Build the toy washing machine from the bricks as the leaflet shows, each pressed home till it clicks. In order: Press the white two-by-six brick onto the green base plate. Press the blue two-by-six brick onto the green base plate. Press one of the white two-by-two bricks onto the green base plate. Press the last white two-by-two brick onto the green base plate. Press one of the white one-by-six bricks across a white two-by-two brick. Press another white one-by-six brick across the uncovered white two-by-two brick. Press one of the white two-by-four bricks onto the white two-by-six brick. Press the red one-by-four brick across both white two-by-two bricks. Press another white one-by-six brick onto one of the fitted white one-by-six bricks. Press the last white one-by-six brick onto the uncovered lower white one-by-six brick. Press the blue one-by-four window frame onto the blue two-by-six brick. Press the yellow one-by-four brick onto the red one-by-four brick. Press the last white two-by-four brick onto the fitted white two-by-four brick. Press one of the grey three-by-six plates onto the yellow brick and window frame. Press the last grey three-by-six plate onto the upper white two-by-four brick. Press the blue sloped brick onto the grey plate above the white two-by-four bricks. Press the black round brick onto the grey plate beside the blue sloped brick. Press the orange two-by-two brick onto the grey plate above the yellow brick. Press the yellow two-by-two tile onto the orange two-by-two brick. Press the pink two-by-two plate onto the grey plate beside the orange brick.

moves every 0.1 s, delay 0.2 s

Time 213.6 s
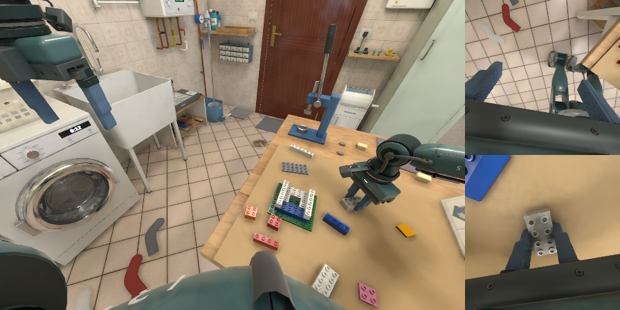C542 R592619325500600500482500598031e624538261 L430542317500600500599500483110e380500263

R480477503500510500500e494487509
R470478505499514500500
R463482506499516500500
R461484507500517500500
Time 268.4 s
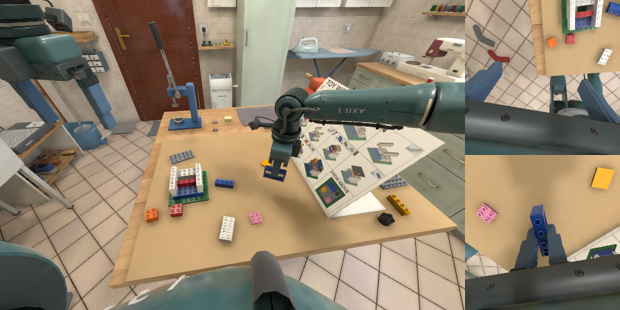C542 R530598338499600500533500594015e590525292 L430542317500600500599500483110e381500265

B497501567
B498500561
B498500550
B499500535
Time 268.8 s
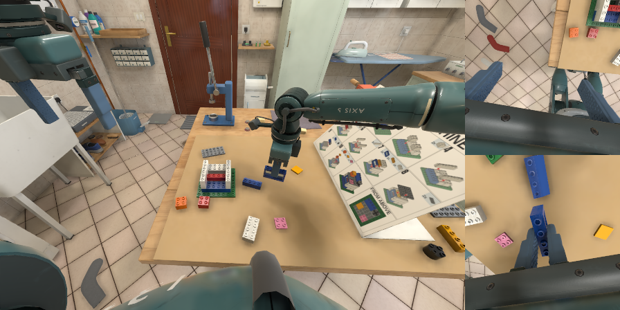C542 R530598338500600500533500594015e591525291 L430542317500600500599500483110e381500265

B499500517
hold
hold
hold
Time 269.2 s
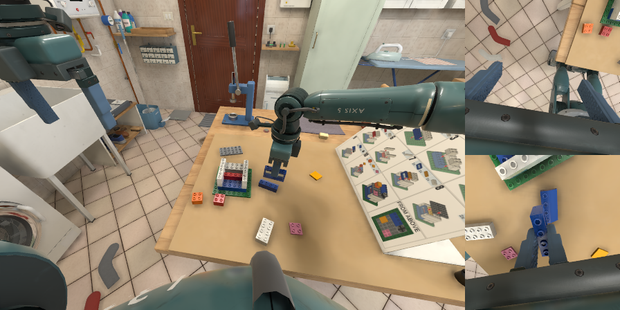C542 R530598338500600500533500594015e589525293 L430542317500600500599500483110e380500263

hold
R500500500
hold
hold
R488497500500498500500
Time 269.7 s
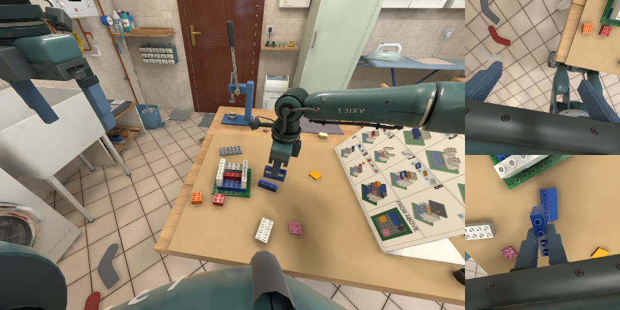C542 R530598338500600500533500594015e589525293 L430542317500600500599500483110e380500263

R474494501500495500500
R460492501500492499500
R452491501500491499500
R448492501500491500500
